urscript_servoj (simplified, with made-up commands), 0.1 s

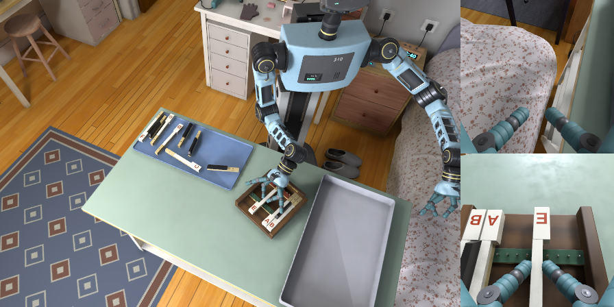R joints 2 -5 -13 108 -44 -84 145, 504 -267 64, 48 -55 -69, -76 -65 0, 112, tips 19 -88 118, 19 88 118, -19 12 132, -19 -13 132. L joints 38 51 -35 79 -121 48 -90, 663 368 124, 70 -15 -69, -20 -98 1, 112, tips 19 88 119, 19 -88 119, -19 -17 132, -19 17 131. Torso joints 737. Base. Camera 1061 -457 1254, -55 5 -83, 9 100 0
right: servoj([0.0373, -0.0885, -0.2193, 1.8805, -0.7693, -1.4743, 2.5279])
right: rq_move(0)
right: set_thumb([0.019, -0.088, 0.118])
right: set_index([0.019, 0.088, 0.118])
right: set_middle([-0.019, 0.012, 0.132])
right: set_ring([-0.019, -0.013, 0.132])
left: servoj([0.6654, 0.8901, -0.6044, 1.3835, -2.1148, 0.8315, -1.5650])
left: rq_move(0)
left: set_thumb([0.019, 0.088, 0.119])
left: set_index([0.019, -0.088, 0.119])
left: set_middle([-0.019, -0.017, 0.132])
left: set_ring([-0.019, 0.017, 0.131])
set_torso([0.737])
set_base([0.000, 0.000, 0.0000])

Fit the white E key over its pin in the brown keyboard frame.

right: servoj([0.0395, -0.0897, -0.2149, 1.8626, -0.7655, -1.4669, 2.5321])
right: set_index([0.019, 0.089, 0.118])
right: set_middle([-0.019, -0.003, 0.126])
right: set_ring([-0.019, 0.001, 0.127])
left: set_middle([-0.019, -0.017, 0.131])
